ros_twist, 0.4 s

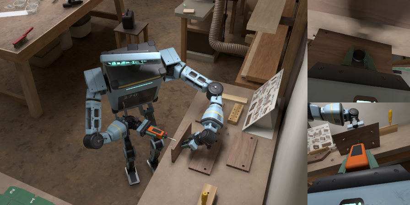R 321 41 843, 78 63 1, 63 -78 -2, 42. L 476 168 841, -53 -44 -72, 64 -77 0, 30. Base. Camera 1560 -361 2312, -70 22 -68, 35 94 -5

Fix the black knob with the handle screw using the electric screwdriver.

right_twist: {linear: {x: -0.001, y: -0.001, z: 0.000}, angular: {x: 0.00, y: 0.00, z: 0.00}}
right_gripper: {position: 0.032}
left_twist: {linear: {x: 0.001, y: 0.000, z: 0.001}, angular: {x: 0.00, y: 0.00, z: 0.00}}
left_gripper: {position: 0.000}
cmd_vel: {linear: {x: 0.000, y: 0.000}, angular: {z: 0.000}}
